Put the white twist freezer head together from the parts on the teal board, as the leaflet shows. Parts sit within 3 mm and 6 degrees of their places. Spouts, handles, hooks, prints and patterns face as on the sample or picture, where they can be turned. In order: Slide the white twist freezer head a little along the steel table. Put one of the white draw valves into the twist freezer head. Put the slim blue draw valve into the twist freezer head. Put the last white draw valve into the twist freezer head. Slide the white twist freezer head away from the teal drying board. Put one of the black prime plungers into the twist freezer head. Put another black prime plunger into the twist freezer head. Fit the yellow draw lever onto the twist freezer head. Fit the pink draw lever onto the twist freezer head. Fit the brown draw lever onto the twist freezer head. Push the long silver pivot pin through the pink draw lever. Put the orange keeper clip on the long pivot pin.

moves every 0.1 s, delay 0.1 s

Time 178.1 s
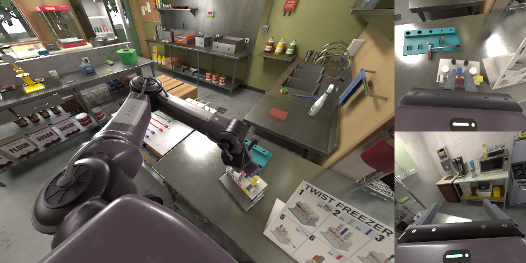C544 R637541134595526483477524406110e570483205 L556625328550580533555500416019e460549344 E540544

L499508500500499500500
L499510500
L499510500
L499509500
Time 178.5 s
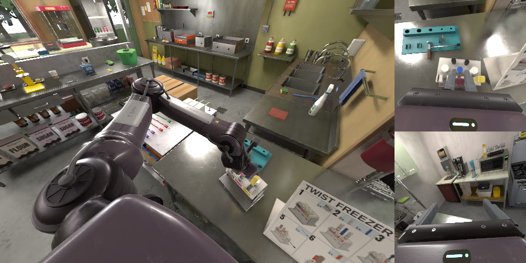C544 R637541134595526483477524406110e570483205 L556629328550580534556500417019e461551344 E540544

L498509499
L498509499
L499508500
hold
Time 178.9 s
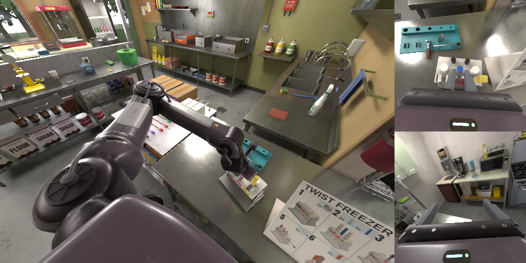C544 R637541134595526483477524406110e571483206 L557633328550579534556500417019e461553345 E540544

hold
L498503500
hold
L498502499499500500490
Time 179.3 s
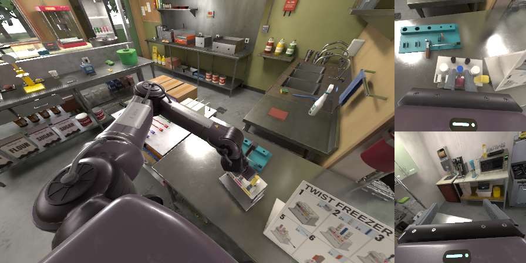C544 R637541134595526483477524406110e571483206 L557634328550580534556500417019e461554345 E540544

hold
hold
L498500499
L498498499
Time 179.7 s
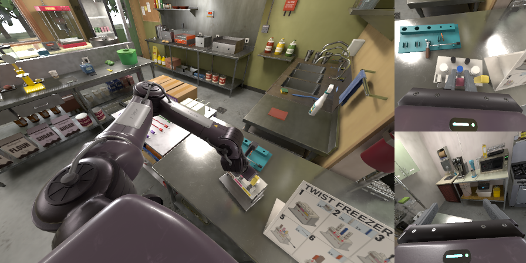C544 R637541134595526483477524406110e571483206 L557634328550580533556500417018e461554345 E540544

L499497499
L500497500
L501498501
L502498501
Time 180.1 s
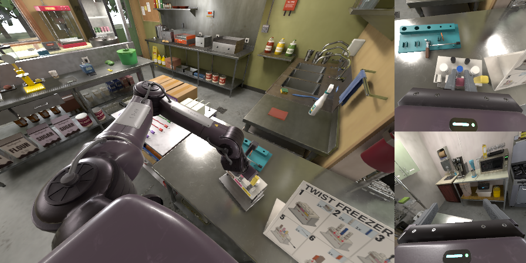C544 R637541134595526483477524406110e570483205 L557633328550580533556499417018e461553344 E540544

L502498502
L502499502
L501500501
L501501501
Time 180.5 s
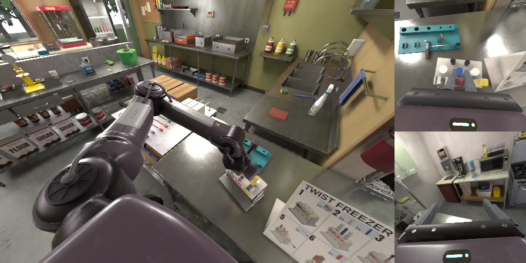C544 R637541134595526483477524406110e570483205 L558633329550580533556499417018e462553344 E540544

hold
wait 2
L498499499
hold
L498499499
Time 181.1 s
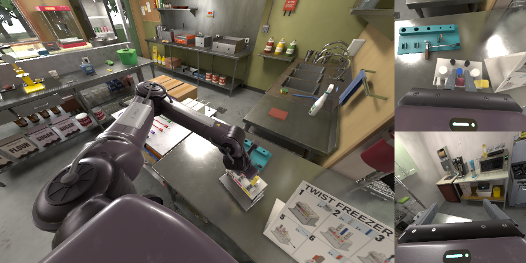C544 R637541134595526483477524406110e570483205 L559633329550580533556499417018e462554344 E540544

hold
hold
L499499499500500500511
hold
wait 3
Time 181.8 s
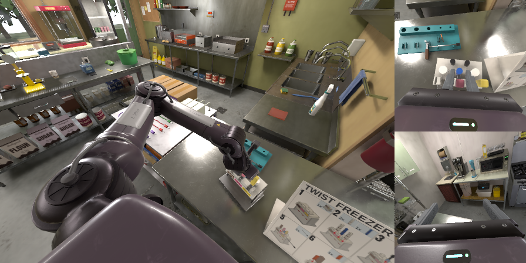C544 R637541134595526483477524406110e570483205 L559633329550580533556500417029e462554344 E540544

hold
L498499499
L495495498e499494499
L492489496
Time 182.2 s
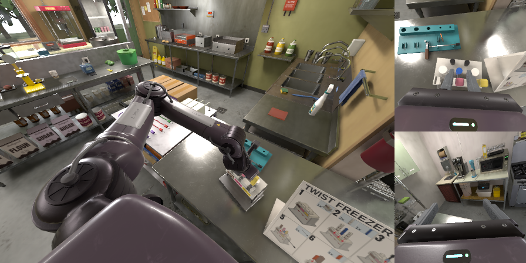C544 R637541134595526483477524406110e570483205 L558633329550580533556499417029e462554344 E540544

L489482494
L487478492
L487474492
L488474493
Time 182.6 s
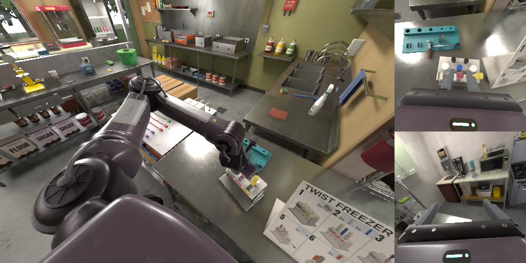C544 R637541134595526483477524406110e570483205 L554625326550580533556499417029e460549344 E540544

L491478502501500499500
L495486512503499497500
L498506524504498495500
L499525532505498494500
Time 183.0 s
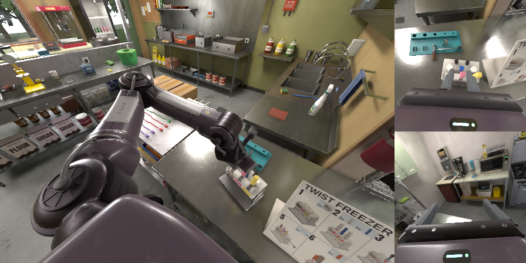C544 R637541134595526483477524406110e570483206 L552619331553576536557500418029e452548344 E540544

L497534538505498493500e471519497
L497535539504498493500e474517496
L497533539504498494500
L497533539505498495500
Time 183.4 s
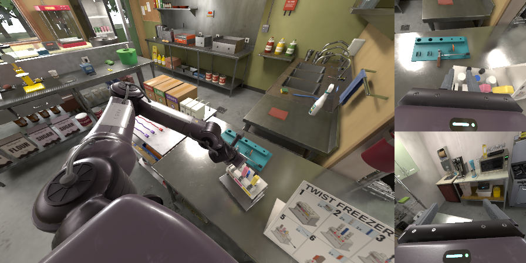C544 R637540134595526483477524406110e570483206 L552632345558570542559500419029e444554343 E540544

L497534539504498495500
L498534539504498495500
L498535538504499495500
L498536536503499496500
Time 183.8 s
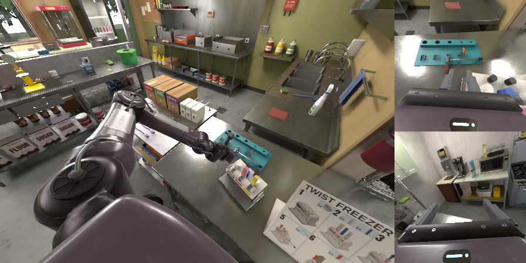C544 R637541134595526483477524406110e571483206 L551649364562563548561500421029e443562342 E540544

L498538533503499496500
L498539530e521520500
L499537524502500498500e523520499
L502534518e525521498
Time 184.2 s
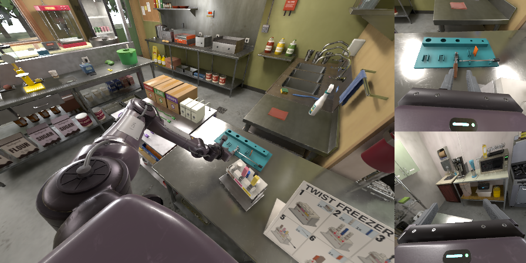C544 R637540134595526483477524406110e571483205 L551663376563559550562500422029e449568342 E540544

L504530512501499499500
L505524507
L503517504
L502511502
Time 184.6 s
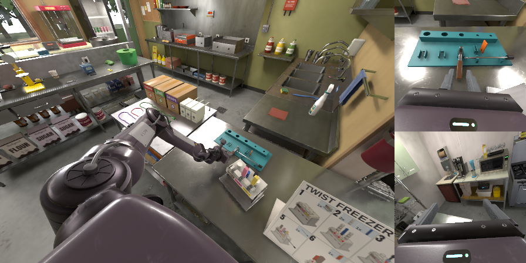C544 R637541134595526483477524406110e570483205 L553676381564558551563500422029e457576340 E540544

hold
L500501499
hold
hold
hold
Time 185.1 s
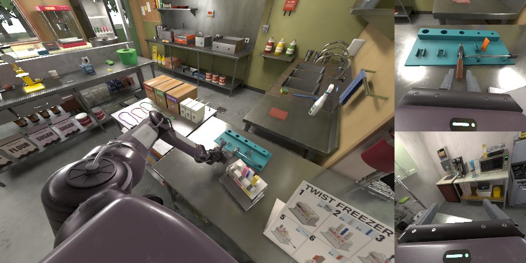C544 R637541134595526483477524406110e570483205 L553678382563558551563500422029e460579340 E540544

hold
hold
L499499500
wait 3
L503501502
L507504505500501499500
L509507506
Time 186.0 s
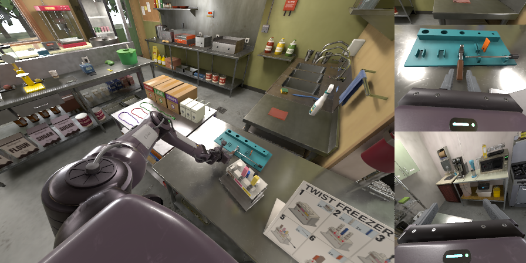C544 R637541134595526483477524406110e571483205 L554678383564557551563500422029e460579340 E540544

L508508507
L507510506
L504510504
L503508502
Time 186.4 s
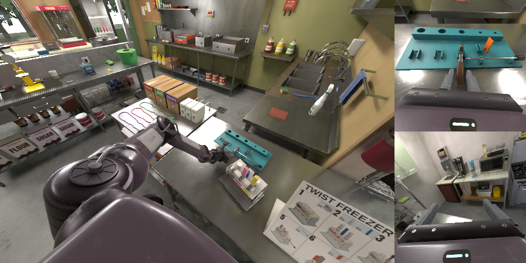C544 R637541134595526483477524406110e570483205 L558683386564557551562500422029e465583338 E540544

L502506502
L501503501
hold
hold
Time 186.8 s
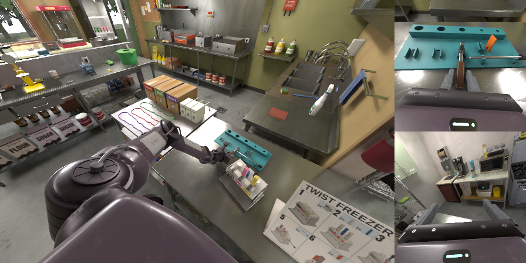C544 R637541134595526483477524406110e570483205 L559685387564557551562500422029e468586336 E540544

hold
L499499499500500500497
hold
L499499500
L499499500500500500496
hold
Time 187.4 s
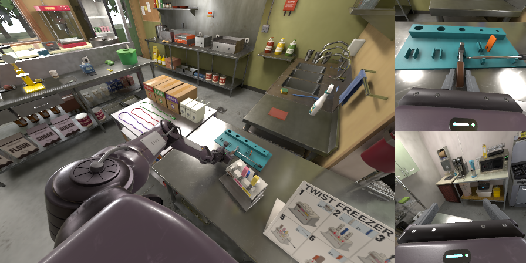C544 R637541134595526483477524406110e570483205 L559685387564557551562500422024e468586336 E540544

L499499499500500500497
hold
L499499499500500500497
hold
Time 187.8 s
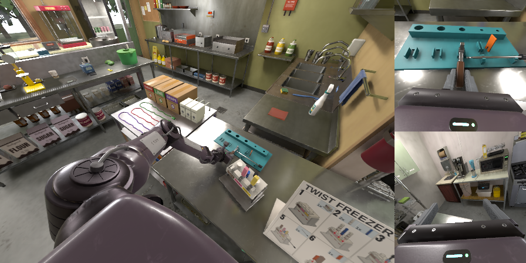C544 R637541134595526483477524406110e570483205 L559685387564557551562500422019e468586336 E540544

hold
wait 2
L500493500
L499486500
L498479499
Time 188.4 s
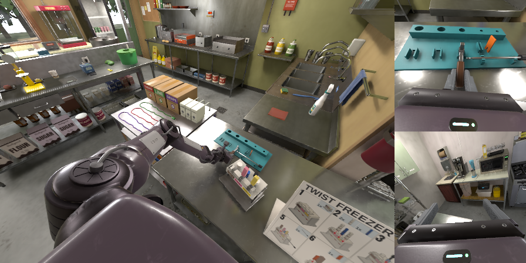C544 R637541134595526483477524406110e570483205 L559683387564557551562500422019e467584337 E540544

L496475498
L494471496
L490469493e483477509
L485465490
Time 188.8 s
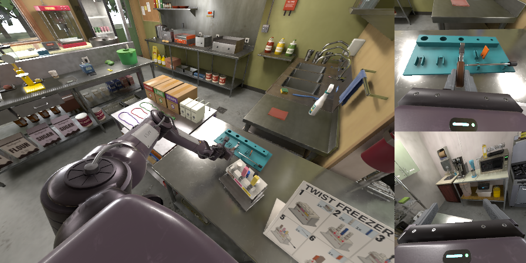C544 R637541134595526483477524406110e570483205 L557673386564558551562500422019e461578340 E540544

L482460487
L480459482498500502500
L479461476497500504500
L480465470496501506500
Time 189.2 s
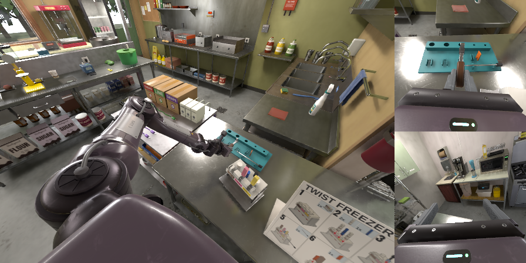C544 R637540134595526483477524406110e570483205 L548654377562560550562500422019e444563342 E540544

L480470464494502508500
L481475459493502510500
L481480455492501512500e490484497
L481482453491501512500e496484499
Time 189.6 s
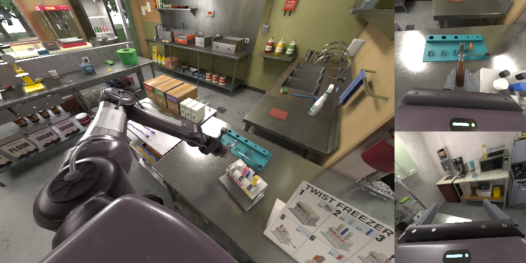C544 R637540134595526483477524406110e571483206 L540643360554573541560501420019e434555340 E540544

L481482453491502512500e501485501
Re501500502 L481483453491502513500
L480483453491501513500
L480485453490501513500
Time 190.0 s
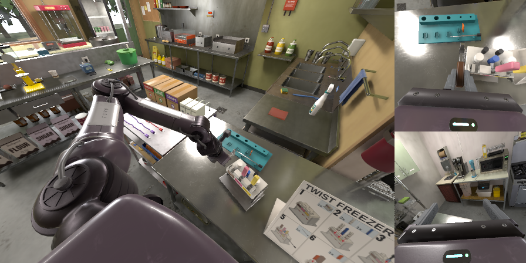C544 R637540134595526483477524406110e571483206 L533636343543585531558501419019e435550340 E540544

L479493454490501514500
L482509461490501515500
L485526469491501514500
L490536481493501510500
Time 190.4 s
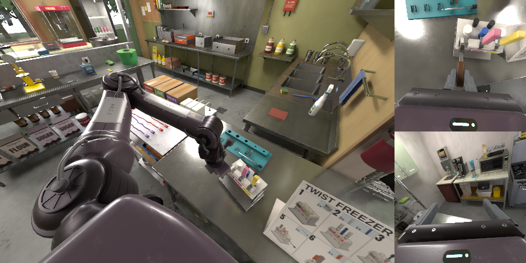C544 R637541134595526483477524406110e571483206 L525638324522596516556501417019e446547343 E540544

L495537492495501507500
L499532499496501505500
L503524502
L504516502499500501500
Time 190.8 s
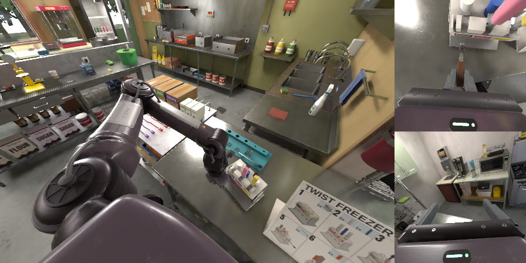C544 R637541134595526483477524406110e570483205 L524652322515598510555500417019e452552344 E540544

L505509502
L503503502
hold
hold
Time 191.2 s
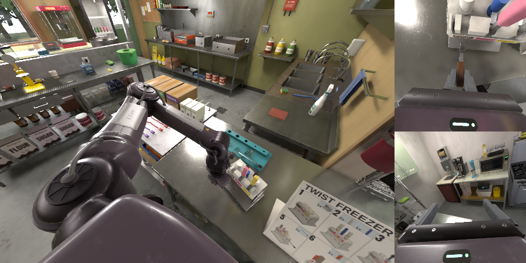C544 R637541134595526483477524406110e570483205 L526655323514598510555500417019e455554344 E540544

hold
L504497502
L509494505500500499500
L509490506502500497500
L506488505504500495500
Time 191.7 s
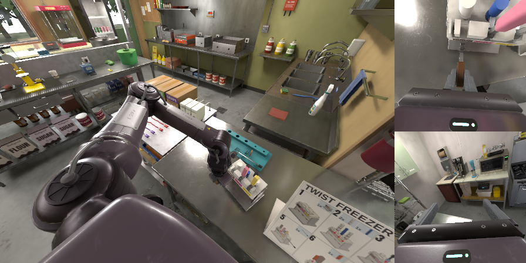C544 R637541134595526483477524406110e571483205 L528654324515598510555500417019e456554344 E540544

L505488504505500493500
L504490503504500493500
L503492502504500493500
L504493502504501493500e491497499
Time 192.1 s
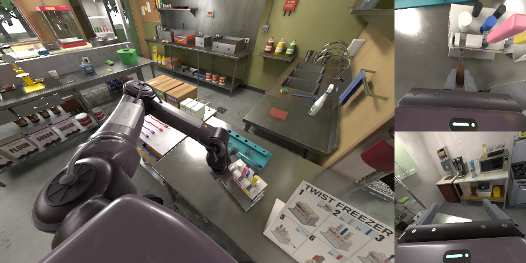C544 R637541134595526483477524406110e570483205 L531650326523596516555500417019e452553344 E540544

L504494503504500494500
L504494503504500494500
L503495502505500493500
L503495502505500493500
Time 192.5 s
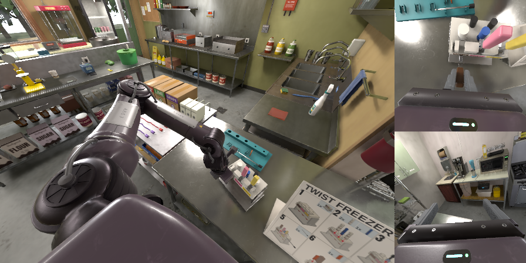C544 R637541134595526483477524406110e571483206 L533647328532592521555500416019e449552344 E540544

L503495502504500493500
L503495502504500493500
L504495502504500494500
L504496503504500494500
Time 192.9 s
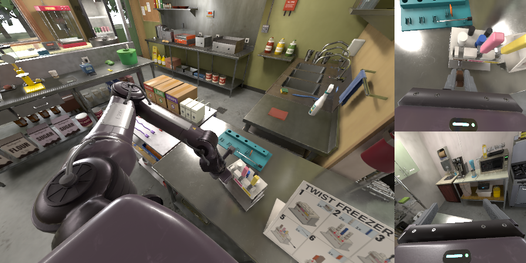C544 R637541134595526483477524406110e571483206 L535645329542587527555500417019e444554343 E540544

L504496502504500493500
L503496502504500493500
L503496502504500493500
L503496502505500494500
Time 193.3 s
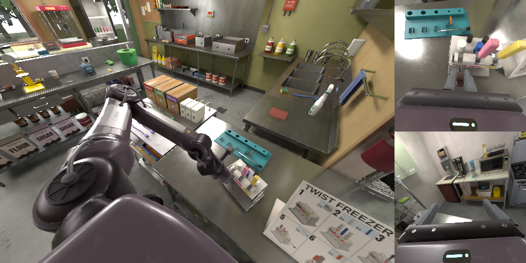C544 R637541134595526483477524406110e571483206 L537644330550580533555500417019e438556341 E540544

L503496502505500494500
L503497502504500494500
L502497501503500494500
L501498500502500496500
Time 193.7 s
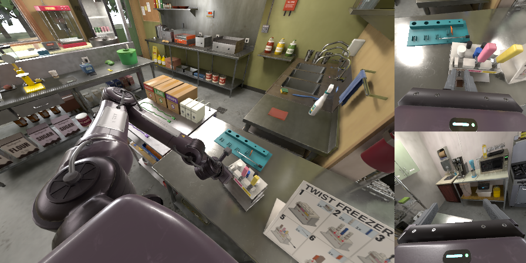C544 R637541134595526483477524406110e571483206 L539642331556574538555500417019e436557341 E540544

L500498500
L500499500501500499500
hold
hold
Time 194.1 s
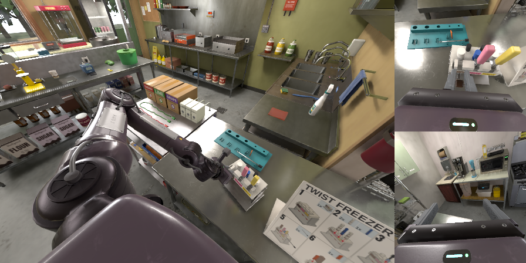C544 R637541134595526483477524406110e571483206 L539642332559571539555500417019e435558340 E540544

L499499499500500500497
L499499499500500500496
L499499499500500500509
L499498499
L498495498499501501500
L497491497498501502509
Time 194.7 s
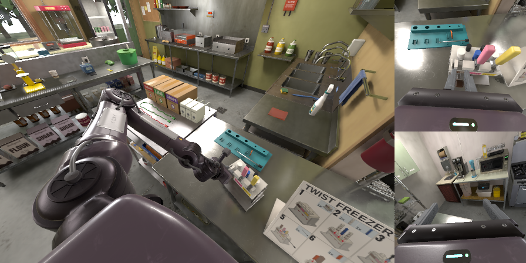C544 R637541134595526483477524406110e571483206 L539642332559571539555500417018e435558340 E540544

L499487499497500504500
L502484501496500506500
L504483503496500508500
L505483504496499508500
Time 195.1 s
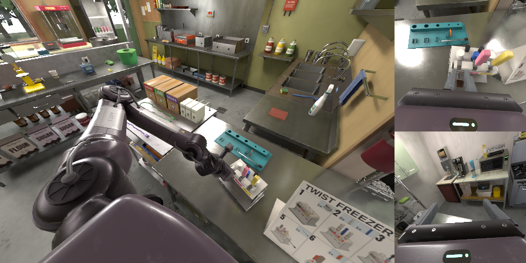C544 R637541134595526483477524406110e571483206 L540636332554577535554499416019e438553341 E540544

L505482503495499507500
L505482503496500507500
L507482505497500505500
L510483507
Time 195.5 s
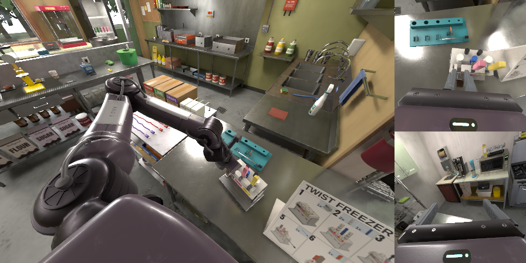C544 R637541134595526483477524406110e570483205 L542628334545584530555500416019e445548343 E540544

L511488508
L512493508
L511497507
L508499505
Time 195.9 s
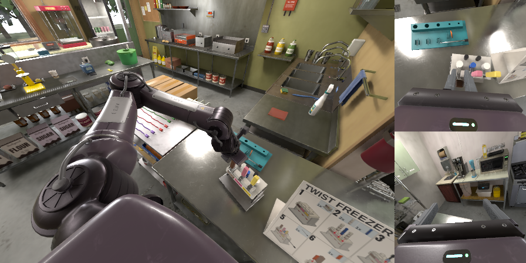C544 R637541134595526483477524406110e571483206 L547624337544585529555500417019e449546343 E540544

L504500503
hold
hold
hold
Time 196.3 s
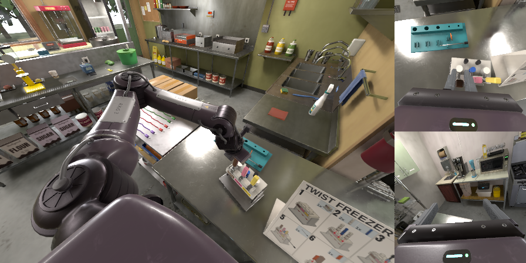C544 R637541134595526483477524406110e570483205 L549624339545585529555500417019e451546343 E540544

L498499499
hold
L499499500500500501500
L499500501
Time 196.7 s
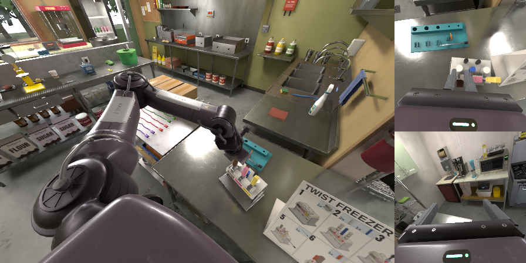C544 R637541134595526483477524406110e571483205 L549624339544585529555500417019e451546344 E540544

L500503501
L499507500
L499508499
L499508500
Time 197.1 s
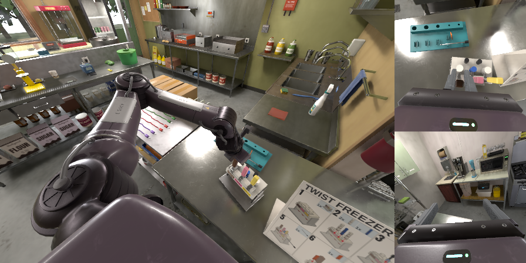C544 R637541134595526483477524406110e570483205 L549627339544585529555500416019e451547344 E540544

L499509500
L499509499
L499509499
L499509499
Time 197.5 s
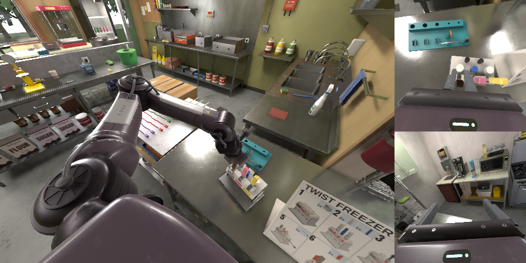C544 R637541134595526483477524406110e570483205 L550630339544585529555500417019e452549344 E540544

L497512499
L497513499
L498510500
L498507500
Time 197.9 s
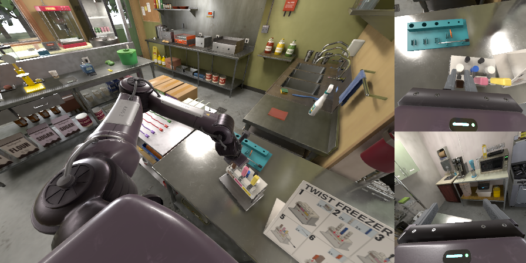C544 R637541134595526483477524406110e571483206 L550633339544585530555500417019e452550344 E540544

L498505499500500501500
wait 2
L497504499500500501490
hold
L498501499
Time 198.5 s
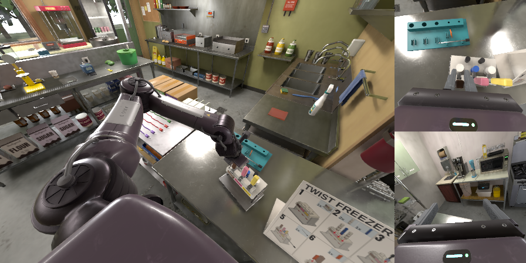C544 R637541134595526483477524406110e571483206 L550633339544585530555501417019e453550344 E540544

L499498499
L500497500
L501497501
L502498501
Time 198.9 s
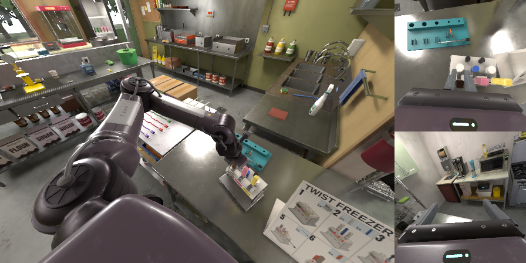C544 R637541134595526483477524406110e570483206 L550633339543585530555501417018e453550344 E540544

L502498501
L502499502
L503499502500500499500
L502500502
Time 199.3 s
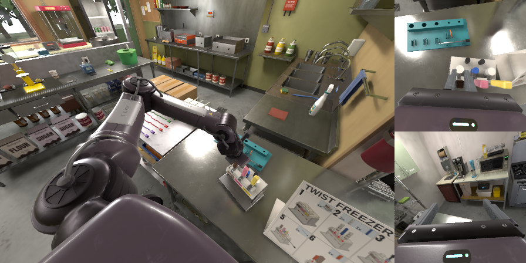C544 R637541134595526483477524406110e570483206 L551633340543585530555501417018e454550344 E540544

hold
L499500500
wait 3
R499500499500500500460 L499500499500500500510
R499499499500500500460 L499500499500500500508
R498499499500500500460
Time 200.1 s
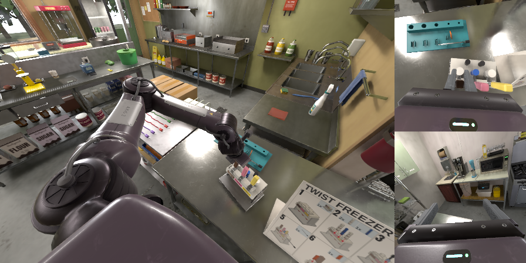C544 R637541134595526483477524406110e571483205 L552633341544585529555501417018e455550344 E540544

hold
R498500500500500500460
R499499500500500500460
R499499499500500500460
